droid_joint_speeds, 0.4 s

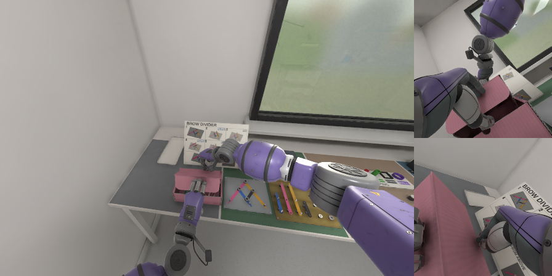R joints 84 20 -86 73 54 -39 20, 576 21 98, 2 2 -100, 75 66 4, 0, tips 13 44 123, 21 50 125, 4 51 125, -13 50 121. L joints 13 21 -44 104 -94 -37 105, 440 31 119, 81 -15 -57, -56 10 -82, 53, tips 15 -13 124, 21 -82 126, 4 -80 125, -12 -82 122. Torso joints 469. Base. Camera 153 3 635, 77 3 -64, 3 -100 0

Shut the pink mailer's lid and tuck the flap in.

[0.00, 0.12, 0.03, 0.32, -0.15, -0.15, 0.21, 1.00, 0.001, 0.003, -0.001, -0.002, -0.004, -0.003, -0.001, -0.003, 0.001, 0.000, 0.000, 0.000, -0.07, -0.07, 0.15, 0.18, 0.70, 0.16, -0.73, 0.45, 0.000, 0.000, 0.000, 0.000, 0.000, 0.000, -0.001, -0.004, 0.000, 0.000, 0.000, 0.000, 0.000, 0.000, 0.000, 0.000]
